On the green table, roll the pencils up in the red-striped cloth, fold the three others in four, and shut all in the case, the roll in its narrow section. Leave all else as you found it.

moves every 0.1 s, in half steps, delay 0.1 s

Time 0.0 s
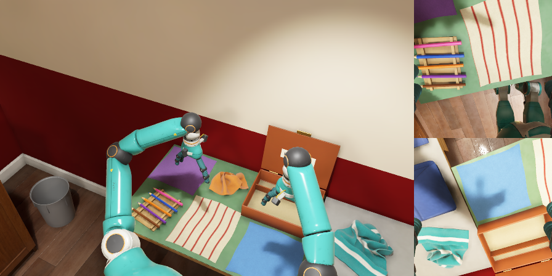C542 R560734431500600500426500568126t500425646i512574647m488574647e566713366 L485758497499600500573501432126t500575645i512426647m488426647e418734494

hold
B500502505
B500506519
B500511537
B500515552
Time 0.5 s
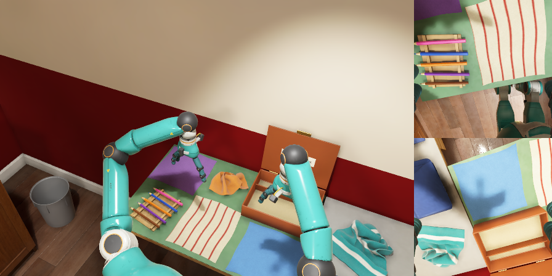C542 R554735438499600500423499563126t500425646i512574647m488574647e564713374 L476758500499600500577501436126t500575645i512426647m488426647e409734494

B499518561
B499519563
B499517559
B499514550
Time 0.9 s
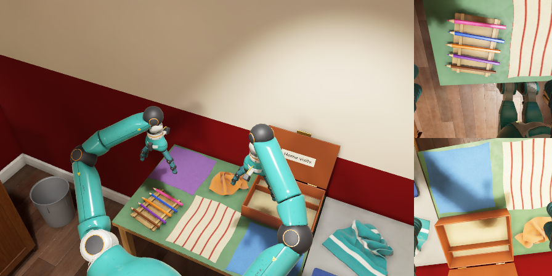C542 R532734461500600500412500548126t500425646i512574647m488574647e554713399 L443758508499600500587500452126t500575645i512426647m488426647e380734488

B500510535
B500505516
hold
hold
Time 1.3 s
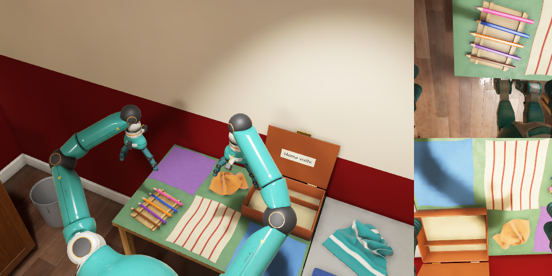C542 R524734467500600500409500542126t500425646i512574647m488574647e550713407 L432759508499600499590500457126t500575645i512426647m488426647e370734485

hold
hold
hold
hold
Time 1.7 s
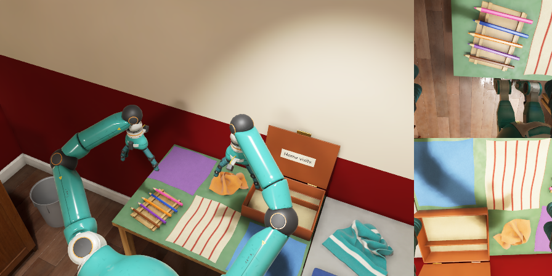C542 R524734467500600500409500542126t500425646i512574647m488574647e550713407 L433758508499600499590501457126t500575645i512426647m488426647e370734485

hold
R500506498500494500500t500507500i500494500m500494500 L500506498500494500500t500493500i500507500m500507500
R499512494500488500500t500512500i500488500m500488500 L499514494500488500500t500488500i500512500m500512500
R500518490500482500500t500511500i500489500m500489500 L500522492500482500500t500488500i500512500m500512500
R501524488500478500500t500509499i500490499m500490499 L500526490500478500500t500491500i500511500m500511500
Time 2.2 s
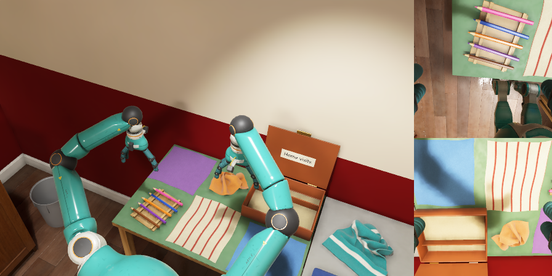C542 R524736466500600500407500537114t500434646i512565647m488565647e552714406 L433760507499600500593501463114t500566646i512435647m488435647e369735485

R501526488500474500500t500507500i500489500m500489500 L501528488500476500500t500493500i500511500m500511500
R501526488500474500500t500506500i500489500m500489500 L501528488500474500500t500495500i500511500m500511500
R501526488500474500500t500506500i500488500m500488500 L499530487500474500500t500495500i500511500m500511500
R499528487500474500500t500506500i500489500m500489500 L501530488500474498500t500494500i500511500m500511500
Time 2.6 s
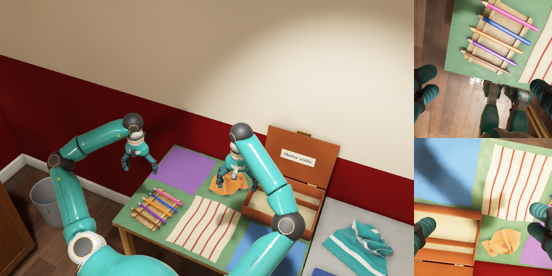C542 R524742463500600500402500519093t500443646i512552647m488552647e557717404 L433767505499600500598501481092t500558646i512448647m488448647e366736484

R499526485500474500500t500507500i500489500m500489500e517510488 L501530488500474498500t500492500i500511500m500511500
R501528486498474500500t500508500i500488500m500488500e515510487 L500530490500474500500t500491500i500511500m500511500
R501526486498474501500t500509500i500488500m500488500 L498528489500474500500t500491500i500512500m500512500
R501526488500474502500t500509500i500488500m500488500 L501528488498474500500t500491500i500512500m500512500
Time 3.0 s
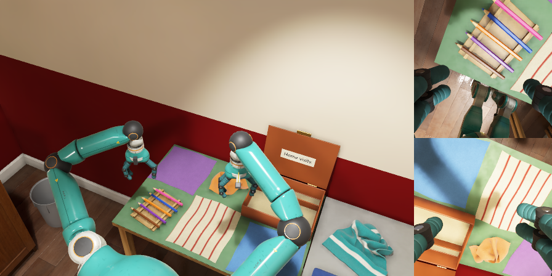C542 R524748460500600500400500499071t500451646i512539647m488539647e561720402 L433773502499600500600501501071t500549646i512460647m488460647e363738484

R501526488500472500500t500509500i500488500m500488500 L501530488498474500500t500491500i500512500m500512500
R501528488500472500500t500509500i500495500m500495500 L501530488500474500500t500491500i500513500m500513500
R499526487500474500500t500511500i500494500m500494500 L499530487500474500500t500489500i500511500m500511500e489498493
R499526485500474500500t500512500 L501530488500476500500t500488500i500506500m500506500e487498493
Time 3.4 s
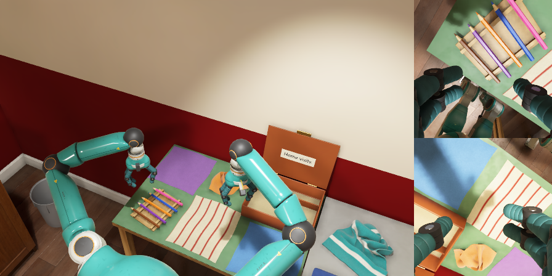C542 R524754458500600500402500478049t500462646i512528647m488528647e564723400 L433780499499600500598501520046t500538646i512475647m488475647e361739483

R499526485500474500500t500502499i500497499m500497499 L501528488500476498500t500487500i500504500m500504500e494506499
R501528488500474500500t500510498i500491498m500491498 L501530488500474500500t500490499e492510500
R501526488500474500500t500503500i500499500m500499500 L501530488500474500500t500494498i500507498m500507498e492506498
R501526488500474500500t500510498i500494499m500494499 L501530488500474500500t500496500i500501500m500501500
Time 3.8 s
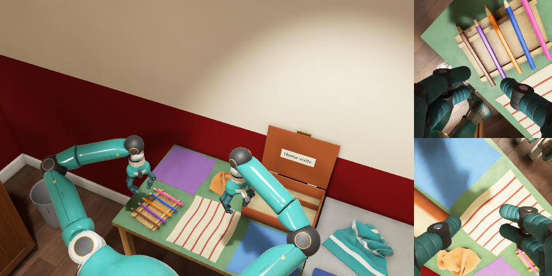C542 R524760455500600500409500459034t500471645i512522646m488522646e567726399 L433786497499600500592501539027t500525646i512480647m488480647e360740483

R501526488500474500500t500501501i500504501m500504501 L498528489500474500500t500494499i500504499m500504499
R501528488500474500500 L500530490500474500500t500489497i500507498m500507498
R501530488498474500500t500498501 L500532490500476500500t500499500i500498500m500498500
R503530486500474500500e511510488 L500532492500476498500
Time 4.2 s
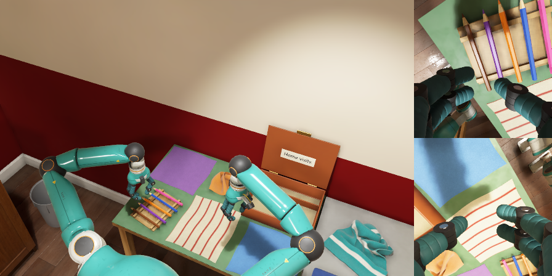C542 R525766452500600500418500442033t500474645i512524647m488524647e570730397 L433793494499600500583500556013t500516644i512486645m488486645e359742483

R503536486500474500500 L498534491500480498500
R504542484500474500500 L498536491500484500500
R504548484500474502500 L499538494500484500500
R504548484500474502500 L499540496500484500500
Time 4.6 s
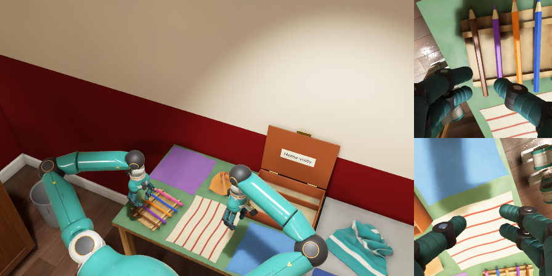C542 R525774449501600500432501427034t500474645i512525647m488525647e574733394 L432801492500600500574500568022t500520645i512481646m488481646e358744483

R504546484500474500500 L499540498500484500500
R506546485500474500500 L497538495498484500500
R505542487500476500500 L497536495500486500500
R503538488500478500500e507510489 L499532498500488500500
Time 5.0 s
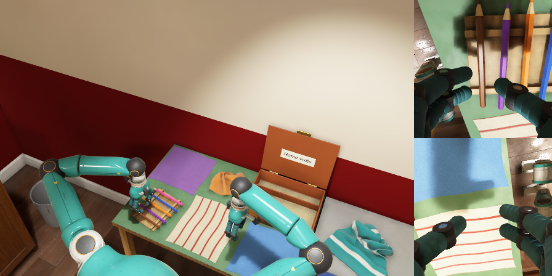C542 R526785446500600500447500415034t500474645i512525647m488525647e577738392 L432809491500600500565500576022t500520645i512481646m488481646e357746484

R502528492500484500500 L499524498500490500500
R503518495500490500500 L499516498500494500500
R501510496500494500500
hold
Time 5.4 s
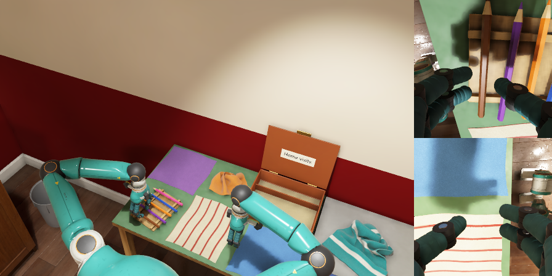C542 R527790445500600500457500410034t500474645i512525647m488525647e578739390 L432814491500600500560500580022t500520645i512481646m488481646e357747484

L500500500
hold
hold
L500506500e500492498
L500514500e502496500
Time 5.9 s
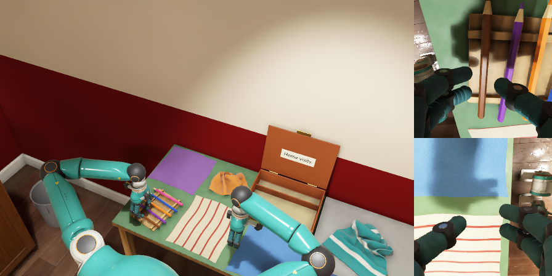C542 R527790445500600500457500410034t500474645i512525647m488525647e578739390 L432814491500600500560500580022t500520645i512481646m488481646e357747484

L502522500
L501528502
L500530502500498500500
L500528502
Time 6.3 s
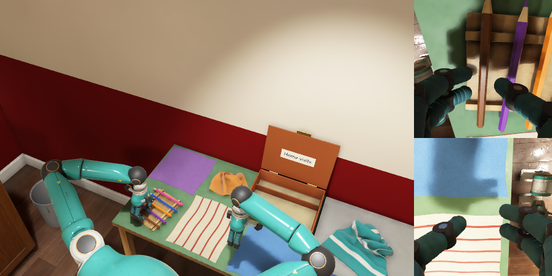C542 R527790445500600500457500410034t500474645i512525647m488525647e578739390 L432820491500600500560500580022t500520645i512481646m488481646e358748485

L500522500
L500514500
hold
hold
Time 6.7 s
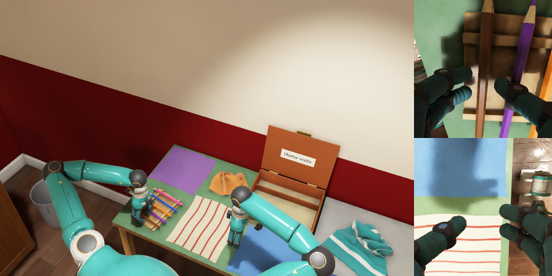C542 R527790445500600500457500410034t500474645i512525647m488525647e578739390 L432823491500600500560500580022t500520645i512481646m488481646e358750485

hold
Lt500496500i500504500m500504500
hold
Lt500496500i500504500m500504500
Lt500496500i500504500m500504500
Lt500496500i500504500m500504500
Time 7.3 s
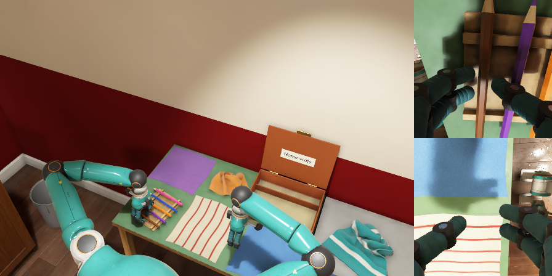C542 R527790445500600500457500410034t500474645i512525647m488525647e578739390 L432823491500600500560500580014t500517645i512485646m488485646e358749485

Lt500496500i500504500m500504500
Lt500496500i500504500m500504500
Lt500496500i500504500m500504500
Lt500496500i500504500m500504500
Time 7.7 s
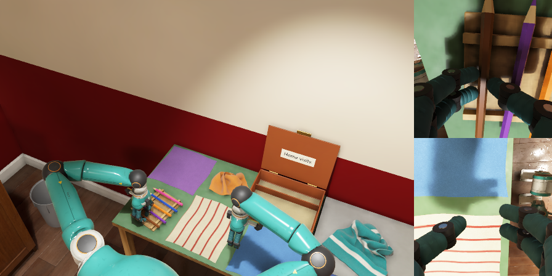C542 R527790445500600500457500410034t500474645i512525647m488525647e578739390 L432823491500600500560500580006t500512645i512489646m488489646e358749485

Lt500499500i500501500m500501500
Lt500496498i500503499m500503499
Lt500495497i500503498m500504498
Lt500494497i500505498m500505498
hold
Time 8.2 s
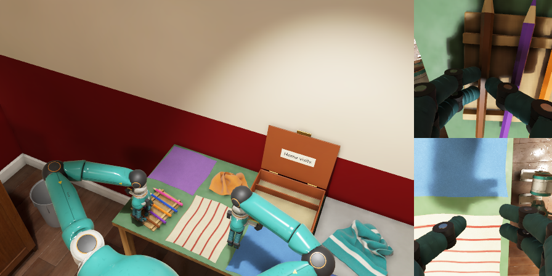C542 R527790445500600500457500410034t500474645i512525647m488525647e578739390 L432823491500600500560500580003t500510645i512490646m488490647e358749485

hold
Lt500497499i500502499m500502499
Lt500501500i500499500m500499500
Lt500502500i500498500m500498500
Lt500503500i500497500m500497500
Lt500504500i500496500m500496500
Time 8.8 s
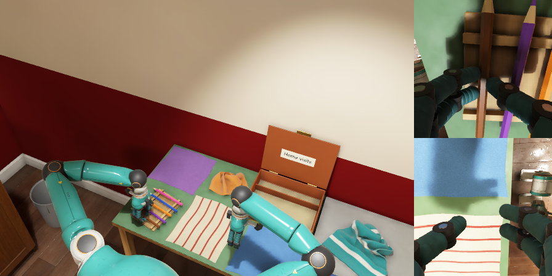C542 R527790445500600500457500410034t500474645i512525647m488525647e578739390 L432823491500600500560500580007t500512645i512488646m488488647e358749485

Lt500503500
Lt500502500
Lt500501500
L500502500t500501500i500499500
L500506500
